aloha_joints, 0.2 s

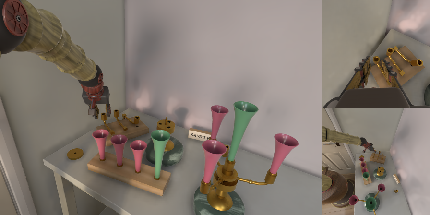R joints -27 -2 42 86 11 21 -18, 630 331 100, 46 31 -83, 58 -82 1, 38. Torso joints 40. Base. Camera 40 -288 579, 77 43 -47, 51 -86 7
[-0.475, -0.034, 0.732, 1.494, 0.194, 0.367, -0.306, 0.29, 0.040, 0.000, 0.000, 0.000]

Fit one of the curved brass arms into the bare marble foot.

[-0.477, 0.006, 0.743, 1.467, 0.204, 0.340, -0.316, 0.29, 0.040, 0.000, 0.000, 0.000]
